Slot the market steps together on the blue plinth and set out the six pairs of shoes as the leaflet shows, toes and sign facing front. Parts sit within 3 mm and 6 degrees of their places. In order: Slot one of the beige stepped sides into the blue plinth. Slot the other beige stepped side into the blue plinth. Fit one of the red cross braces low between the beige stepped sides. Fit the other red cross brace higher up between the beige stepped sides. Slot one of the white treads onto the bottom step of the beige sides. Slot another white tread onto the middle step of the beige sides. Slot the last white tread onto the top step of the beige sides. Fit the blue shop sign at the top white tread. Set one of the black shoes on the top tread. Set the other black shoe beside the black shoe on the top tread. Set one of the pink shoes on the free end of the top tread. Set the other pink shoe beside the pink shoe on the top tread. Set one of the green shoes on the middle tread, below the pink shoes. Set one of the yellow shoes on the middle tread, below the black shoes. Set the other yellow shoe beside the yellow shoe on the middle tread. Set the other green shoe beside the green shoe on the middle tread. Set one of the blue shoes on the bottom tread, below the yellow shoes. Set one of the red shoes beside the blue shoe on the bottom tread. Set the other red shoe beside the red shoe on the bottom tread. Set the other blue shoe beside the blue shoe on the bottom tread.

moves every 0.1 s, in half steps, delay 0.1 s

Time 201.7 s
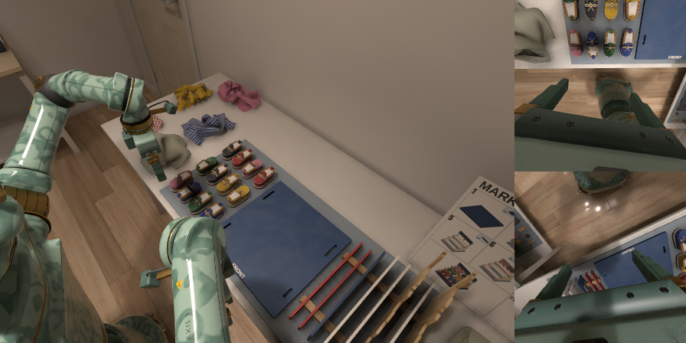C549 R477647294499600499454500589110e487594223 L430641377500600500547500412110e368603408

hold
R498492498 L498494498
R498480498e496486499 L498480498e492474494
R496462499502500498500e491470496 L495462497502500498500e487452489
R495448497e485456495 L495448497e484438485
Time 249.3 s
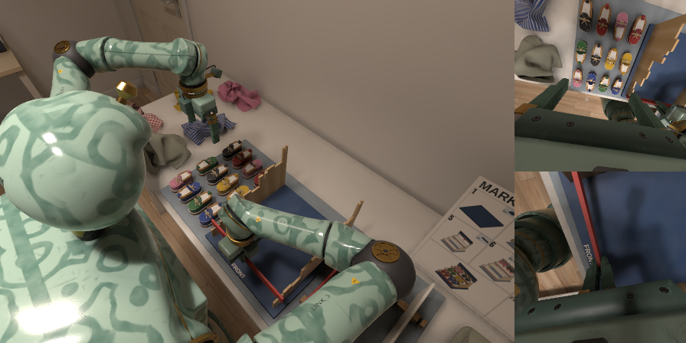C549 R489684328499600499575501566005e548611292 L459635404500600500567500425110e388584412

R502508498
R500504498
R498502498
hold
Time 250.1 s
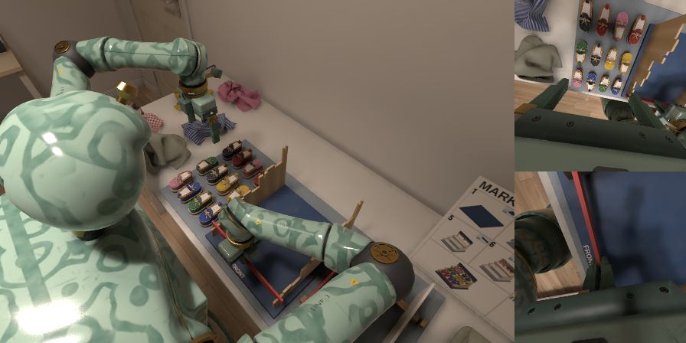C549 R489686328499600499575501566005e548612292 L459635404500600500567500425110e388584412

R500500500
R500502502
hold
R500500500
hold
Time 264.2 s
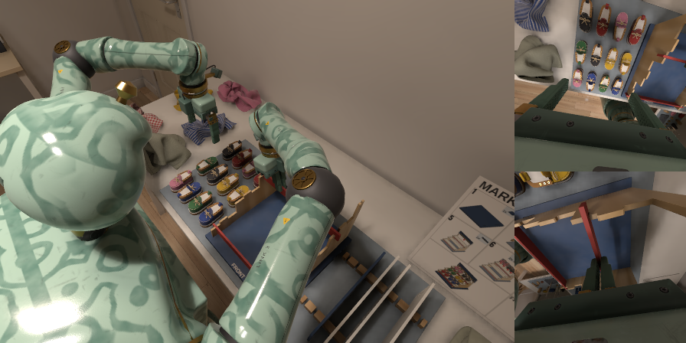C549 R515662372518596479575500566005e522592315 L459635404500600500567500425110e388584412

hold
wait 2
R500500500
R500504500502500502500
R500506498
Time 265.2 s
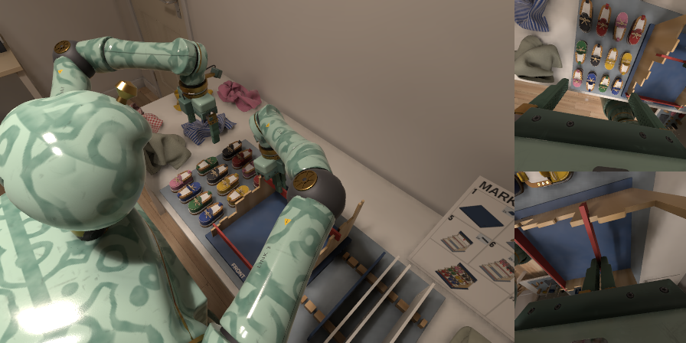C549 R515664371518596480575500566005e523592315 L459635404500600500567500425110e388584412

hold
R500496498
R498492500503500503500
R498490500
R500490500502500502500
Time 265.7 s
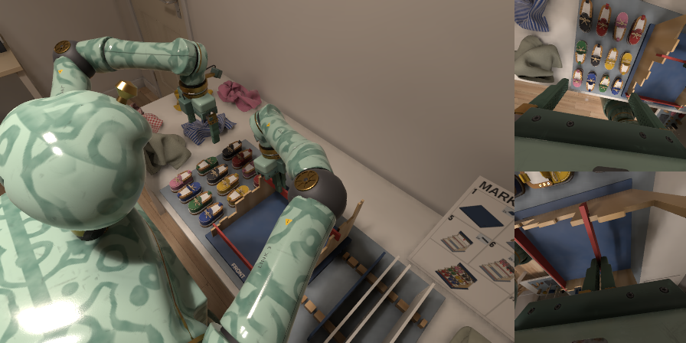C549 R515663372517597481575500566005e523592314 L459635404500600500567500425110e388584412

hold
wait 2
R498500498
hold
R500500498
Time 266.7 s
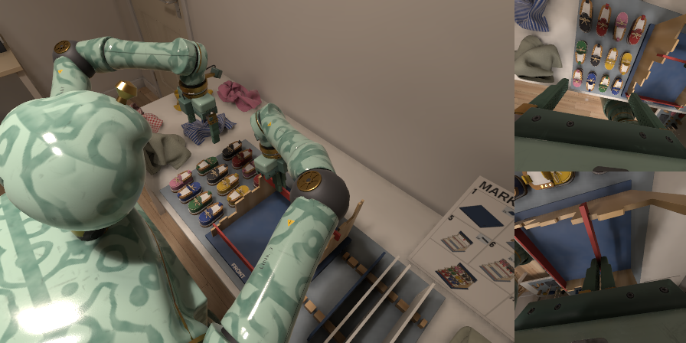C549 R515663372517597481575500566005e524592314 L459635404500600500567500425110e388584412

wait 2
R500500500
hold
R500500500502498500500
hold
R500500500500498502500
hold
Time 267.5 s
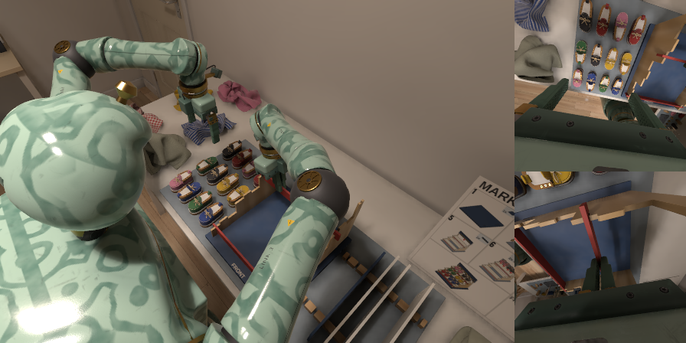C549 R515663372517597482575499566005e524592314 L459635404500600500567500425110e388584412

R500500500
R500502500
R500502498502500500500
hold
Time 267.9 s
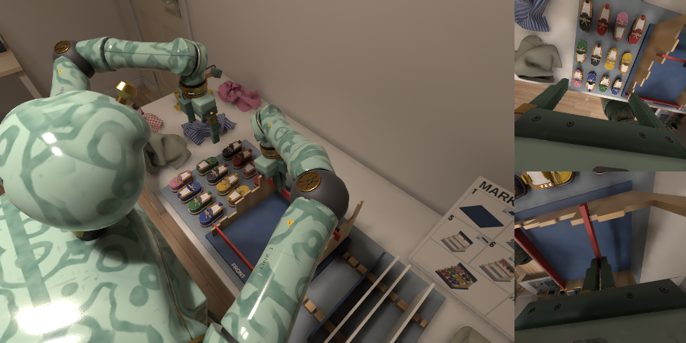C549 R515663372516597481575500566005e524592314 L459635404500600500567500425110e388584412

hold
hold
R500502498500500502500
R500508498502500502500
R500510498502500502500
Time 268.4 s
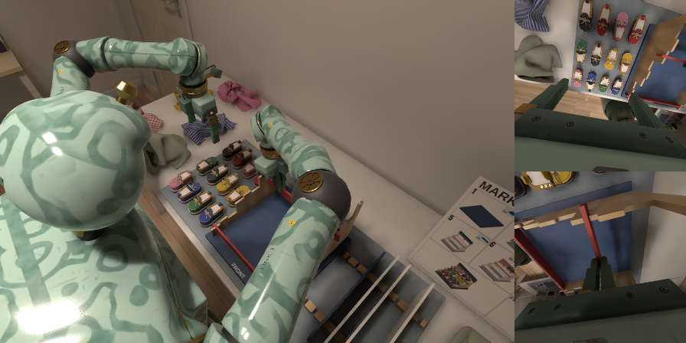C549 R515664372516597482575500566005e525592313 L459635404500600500567500425110e388584412

R498508500
R498504500
hold
hold
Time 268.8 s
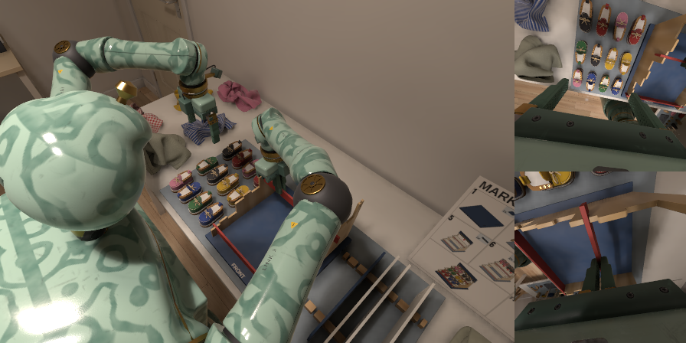C549 R515666372515597483575500566005e525594313 L459635404500600500567500425110e388584412

R500500498500500500518
hold
hold
hold
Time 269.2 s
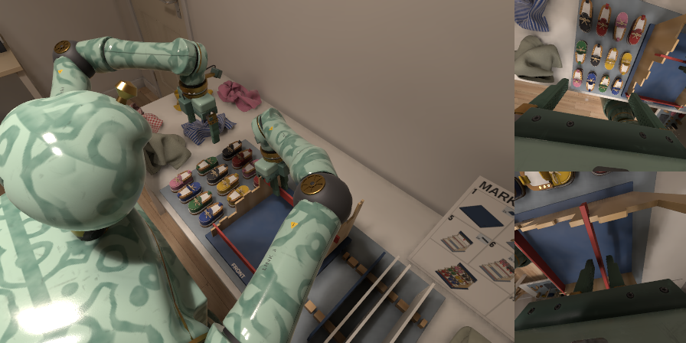C549 R515666371516597483575500566023e525594313 L459635404500600500567500425110e388584412

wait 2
R497476503
R496454501502502500500
R519448475504516499500
R546460442504532501500
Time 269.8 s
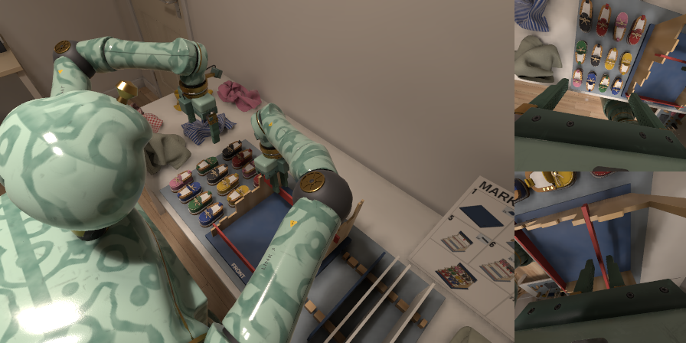C549 R515661372516597484575499566023e525591313 L459635404500600500567500425110e388584412

R570474418506544501500
R579488406508550500500
R582494401508554500500
R582496401506554501500
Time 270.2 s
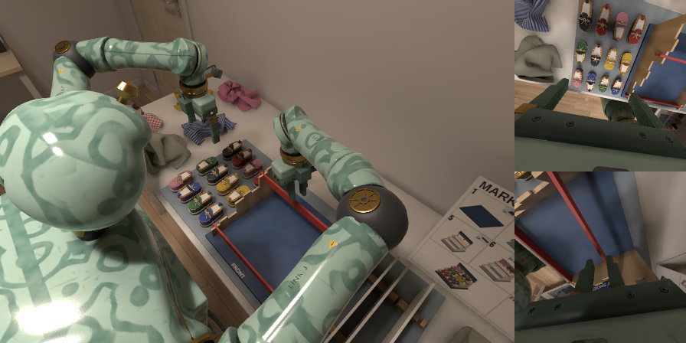C549 R528655357511598485591496542023e541585297 L459635404500600500566500425110e388584412

R582496401506554501500
R584496401506554501500
R584496401508554500500
R584496401508554500500
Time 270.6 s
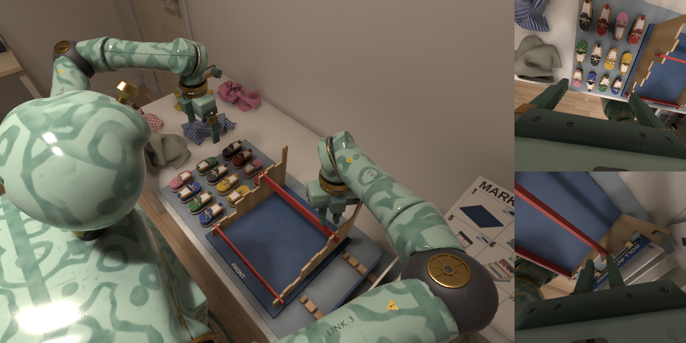C549 R545654336505599488600495503023e555585273 L459635404500600500567500425110e388584412

R582496401506554499500
R584496401506554499500
R584496401506554501500
R584500401506554501500
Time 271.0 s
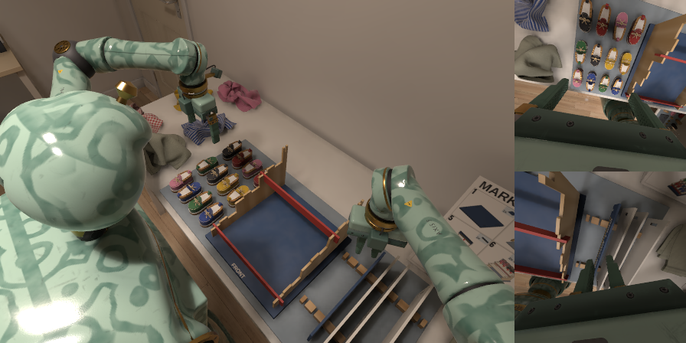C549 R562654316501600493593496464023e560587248 L459635404500600500567500425110e388584412

R580514404506552499500
R574532411506548499500
R557556434506536499500
R536572459504522499500
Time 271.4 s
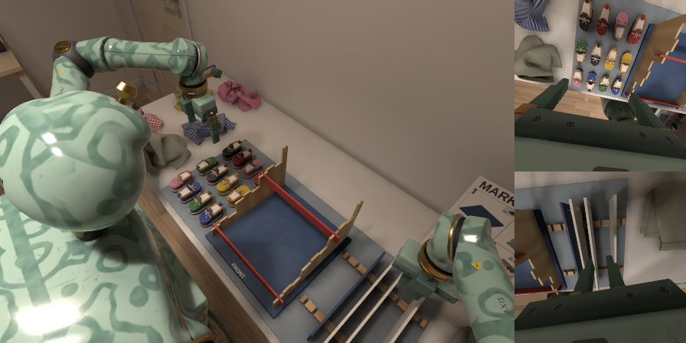C549 R579657296499600498573499432023e558593228 L459635403500600500567500425110e388584412

R516564482500510500500
R505544495
R500522500500500498500
hold
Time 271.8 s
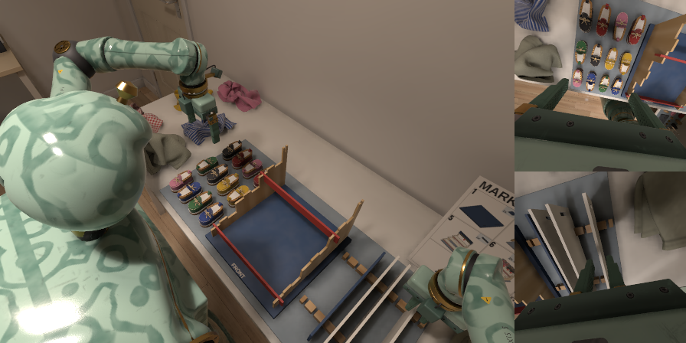C549 R584669290499600500566501425023e558599225 L459635404500600500567500425110e388584412

R498500498
hold
hold
hold
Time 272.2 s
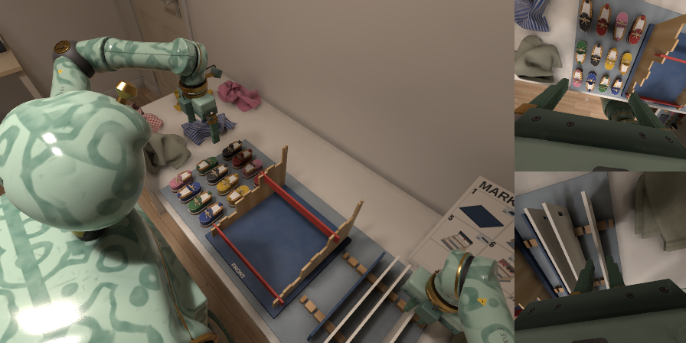C549 R584671290500600500566500425023e558599225 L459635404500600500567500425110e388584412

R498514500
R498530498
R500538498
R500540500
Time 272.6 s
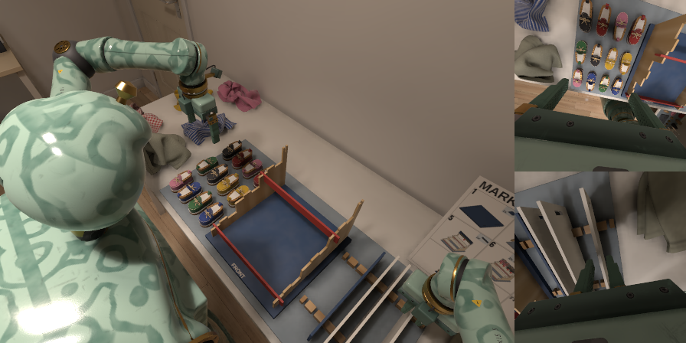C549 R584675290499600499566500425023e559600225 L459635404500600500567500425110e388584412

R500534500
R500526498
R500514498
hold
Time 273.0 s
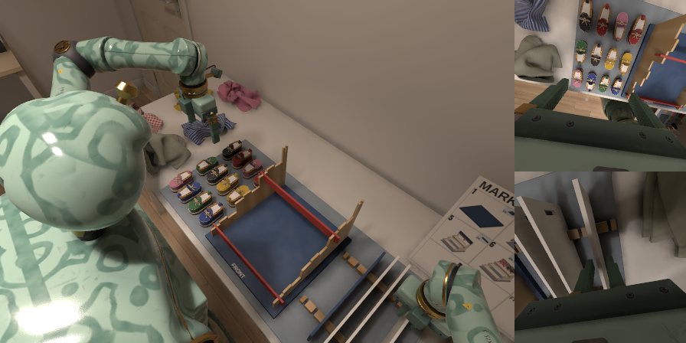C549 R584682290499600499566500425023e559603226 L459635404500600500567500425110e388584412

hold
R498500500500500500477
hold
hold
R500498498
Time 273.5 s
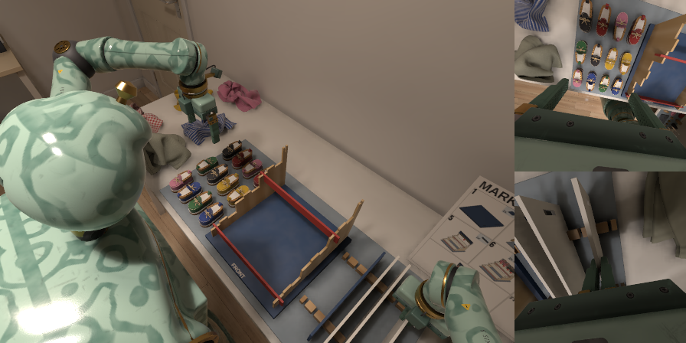C549 R584682290499600499566500425005e559604227 L459635404500600500567500425110e388584412

hold
hold
R500498500
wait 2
R500478500 L509488488498500498500
R498454500 L522478472495500495500
R495428503502500502500 L546478448490500490500
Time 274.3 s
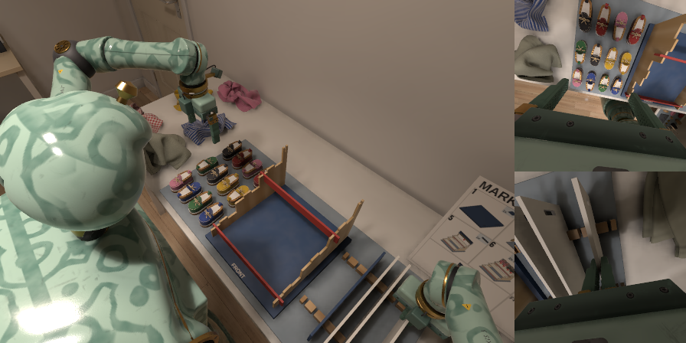C549 R584681290499600500566500425006e559603226 L460634403500600499567500425110e389583412

R488408509505500505500 L565484428485500487500
R471400525513500511500 L577490417482500486500
R452402542521500520500 L582490411482500484500
R437412557529500526500e498482498 L584490409482500484500
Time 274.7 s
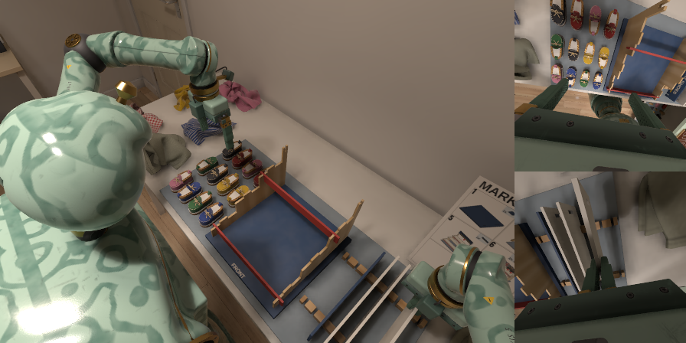C549 R581663293496600505566506425006e558598223 L473631389508599490566487426110e398579412

R429420566531500530500e498486498 L584490409481500482500
R422428571534500531500 L584490409481500482500
R419430574536500533500 L584490409481502482500
R419432574538500532500 L584490409481502482500
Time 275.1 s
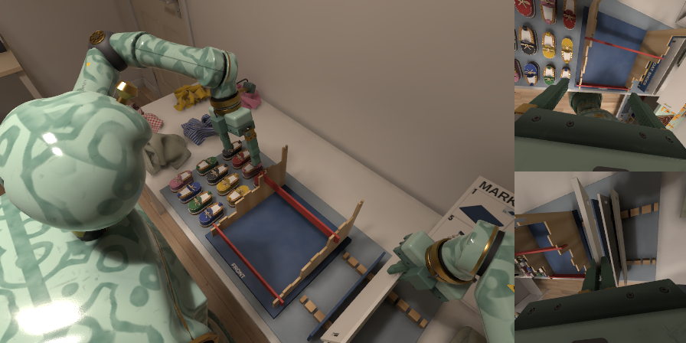C549 R567646306476594526561535429006e557595223 L491629370520595477564470429110e414578411

R422434569538500532500 L584490409481500482500
R433444558531500528500 L582488409481500482500
R449456547523500521500 L582488409481500482500
R461466536518500516500 L584488409479500482500
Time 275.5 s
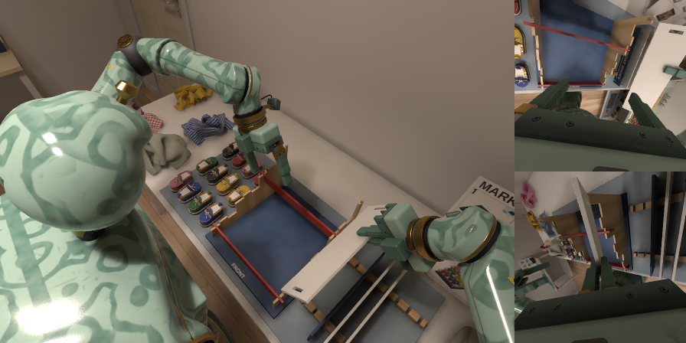C549 R551632320458577547551563441006e558598224 L509627351530589465559454433110e430579408

R467476528516500515500 L582490411482500484500
R474490522513500511500 L572498422484500485500e562512467
R481500517510500508500 L557508438487500487500e548518475
R488502509 L536518461
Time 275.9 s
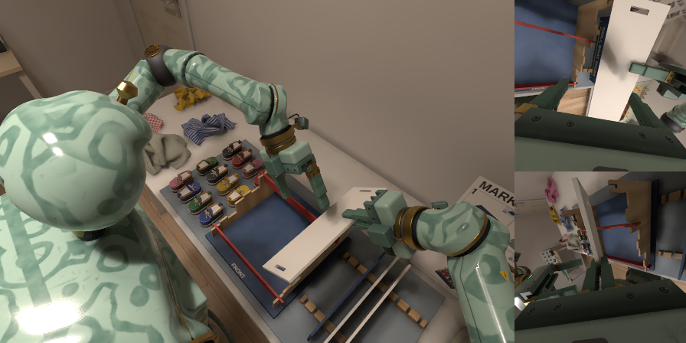C549 R544627327451567556544574449006e559600226 L526625333539580455553440440110e446582401

L520522479
L506516490
L502504498500498498500
hold
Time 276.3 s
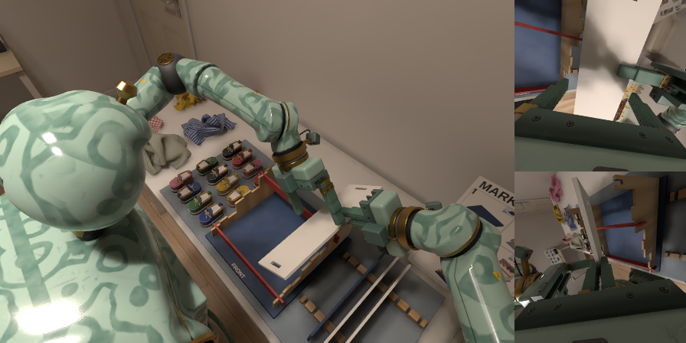C549 R543628328450565557542576451006e559600226 L531629327542577452551436442110e451585398

hold
hold
L506508490498500498500
L515518484495500497500
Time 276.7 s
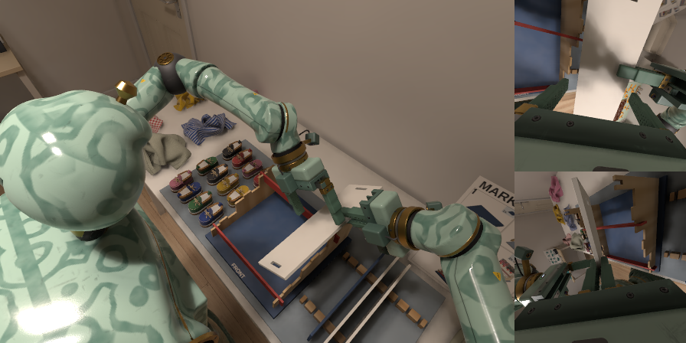C549 R543628328450565557542576451006e559600226 L531629327543577452551436443110e451585398

L514522482
L511518485
L506510492
L502504498
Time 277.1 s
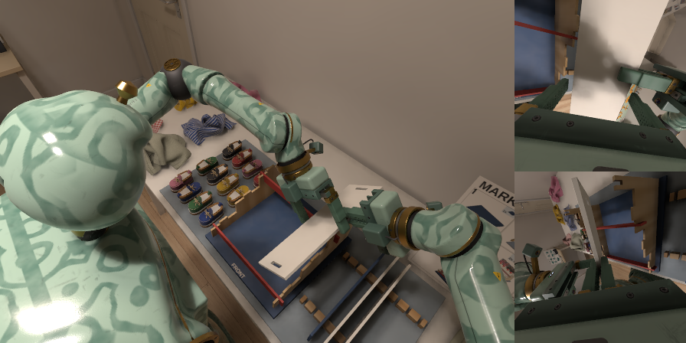C549 R543628328450565557542576451006e559600226 L534633324543575450550434444110e454589396

hold
L498498498500500500460
L498498498500500500460
L498498498500500500460
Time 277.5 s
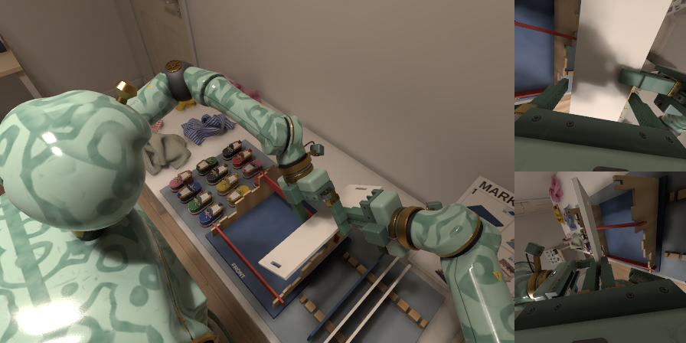C549 R543628328450565557542576451006e559600226 L534634324543575450550434444099e454589396

L498500500500500500490
L500500500500500500490
L500500500500500500490
hold
L498498498
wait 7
R500500500500500500520
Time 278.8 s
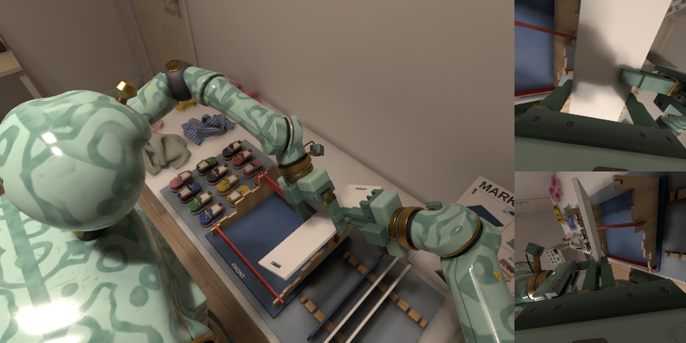C549 R543628328450565557542576451006e559600226 L534633324543575450550434444093e454589396

hold
hold
hold
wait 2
R509484486
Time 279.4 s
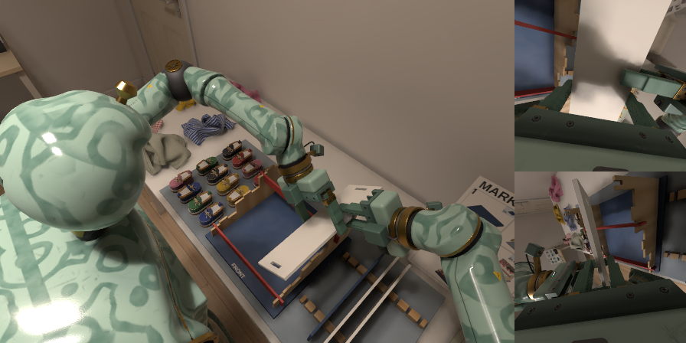C549 R543628328450565557542576451026e559600226 L534634324543575450550434444093e454589396

R524470470500500498500 L496496501
R538472460490500490500 L490486502504504499500
R549492454477500481500 L483480506506512499500
R562538449459500464500e500466510 L467498508514528499500
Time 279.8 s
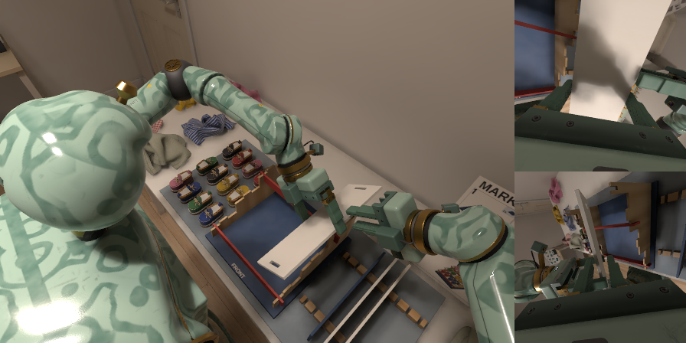C549 R548624323451568555544574449026e558599223 L533633324543576451550435443093e454588396

R575578442444500451500e501462522 L455524508522542499500
R577588441441500448500 L448544508527550500500
R569578445446500453500 L444546507529554500500
R555566454456500461500 L442552505531556499500
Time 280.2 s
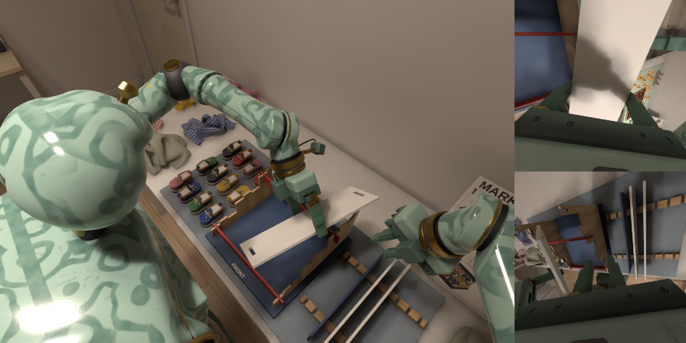C549 R562636312476593527561536430026e558592227 L525636326531582452530444423093e453590398

R544552467467500471500 L447548510530556497500
R528542477477500481500 L446548508529556500500
R515534486487500487500 L445548511529556500500
R506520492494500493500 L445548511531554499500
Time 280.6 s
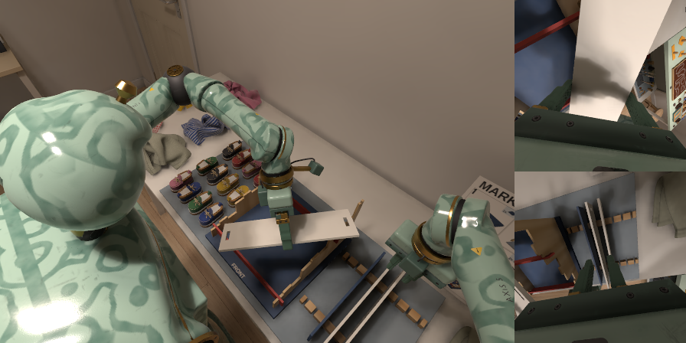C549 R572648304496600502565504424026e559590232 L513647327514591461493462408093e453594398

L447548512531554499500
L447546512531554499500
L449548512529554500500
L449556512529554500500
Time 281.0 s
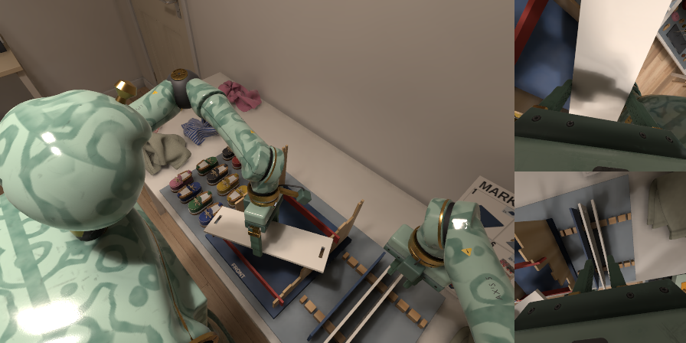C549 R573651303499600500566500424026e559590232 L502658330503598479455483412093e455595397

L456562512526550498500
L469564509518534498500
L483560506510518500500
L492550502
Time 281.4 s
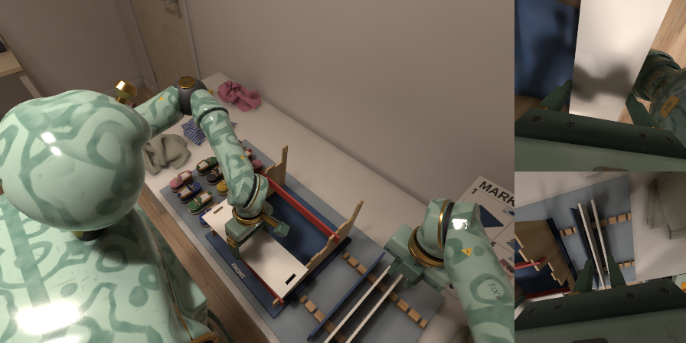C549 R573651303499600500566500424026e559590232 L493671332500600497427498431093e458599395

L498542500502502500500
L500534498
L500528498
L500514500
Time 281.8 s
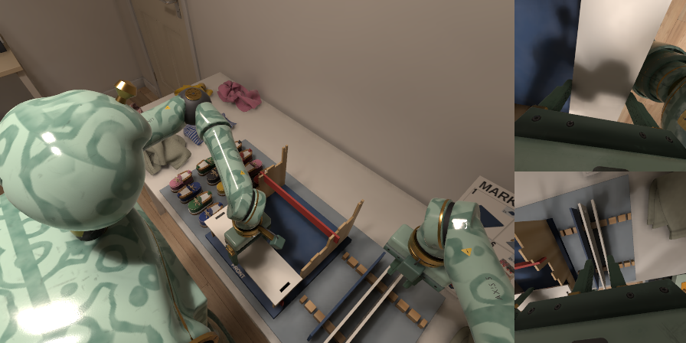C549 R573651303499600500566500424026e559590232 L492681332500600499425499434093e459606394

hold
hold
hold
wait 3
L505502503
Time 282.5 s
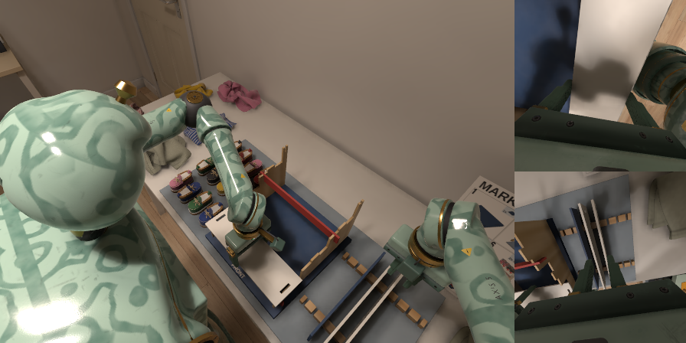C549 R573651303499600500565500424026e559590232 L492683332500600499425499434093e459608394

L510506506
L507506505
L502504502
L500506500
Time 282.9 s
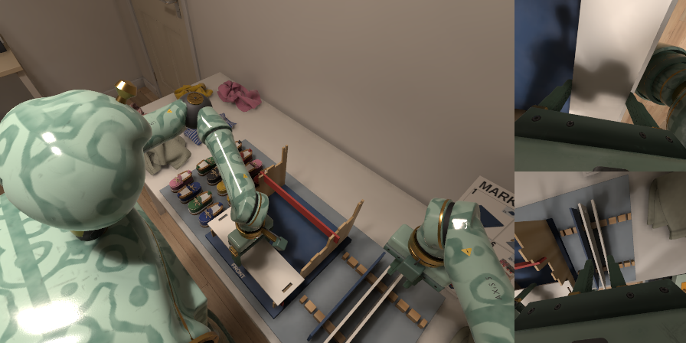C549 R573651303499600500566500424026e559590232 L494684333500600499425499433093e459609394

L498508498
L498506498
hold
hold
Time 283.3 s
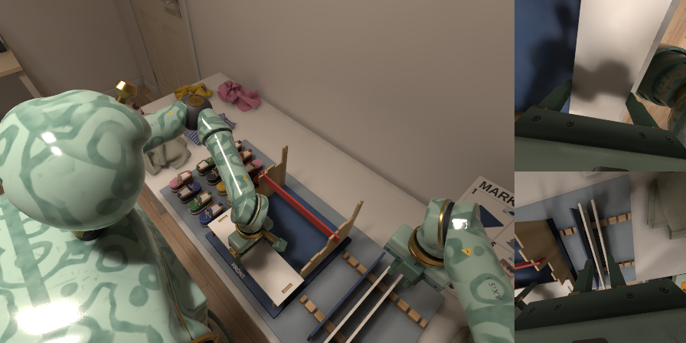C549 R573651303499600500566500424026e559590232 L494685333500600499425499433093e459610394

hold
L500502500
L500506500
L500508500
L498506500
